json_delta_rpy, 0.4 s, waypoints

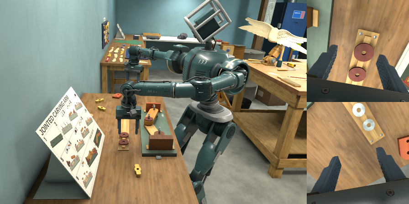R 283 -386 156, 3 1 -100, 63 -78 1, 60. L 568 79 90, 0 0 -100, 88 -48 0, 66. Base. Camera 1030 909 631, -54 -75 -38, -83 56 6

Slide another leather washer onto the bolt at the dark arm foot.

{"right": {"position": {"x": -9.8, "y": -33.6, "z": 4.2}, "rotation": {"roll": -0.5, "pitch": 0.1, "yaw": -2.0}}, "left": {"position": {"x": 14.7, "y": -18.1, "z": -27.7}, "rotation": {"roll": -0.1, "pitch": -0.4, "yaw": -0.1}}}
